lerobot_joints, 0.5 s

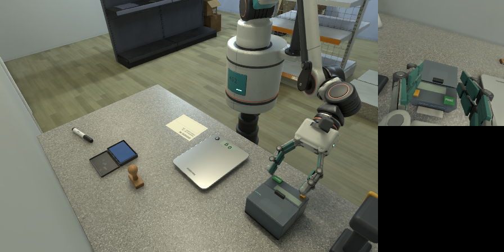R joints -59 57 147 -53 63 -109, 584 569 124, 85 2 -53, 3 -100 0, 80. Torso joints 257. Camera 1007 738 625, -47 -63 -62, -77 63 -7
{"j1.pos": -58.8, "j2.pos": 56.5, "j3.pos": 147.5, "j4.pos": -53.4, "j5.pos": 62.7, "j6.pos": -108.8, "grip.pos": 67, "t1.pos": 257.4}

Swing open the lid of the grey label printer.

{"j1.pos": -57.6, "j2.pos": 59.8, "j3.pos": 146.7, "j4.pos": -53.4, "j5.pos": 62.9, "j6.pos": -108.2, "grip.pos": 40, "t1.pos": 257.4}
